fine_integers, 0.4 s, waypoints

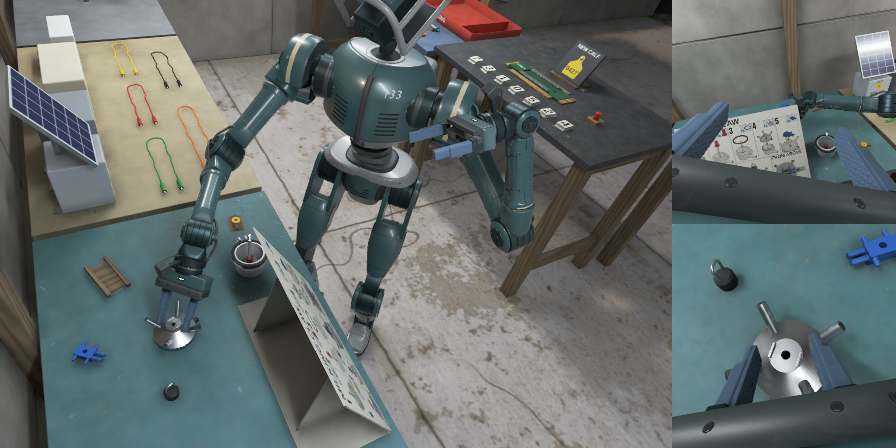R 708 -190 47, 64 6 -76, 10 -99 1, 50. L 351 198 466, 64 -74 -21, -76 -56 -33, 110. Base. Camera 1155 282 983, -69 -20 -70, -39 91 12
70813,-18968,4703,-29224,-1543,-10690,5024,35099,19790,46580,18286,-12593,17414,11000,0,0,0

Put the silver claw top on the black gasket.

70799,-18986,4694,-29232,-1539,-10682,1924,35120,19819,46575,18286,-12591,17412,11000,-4,9,0
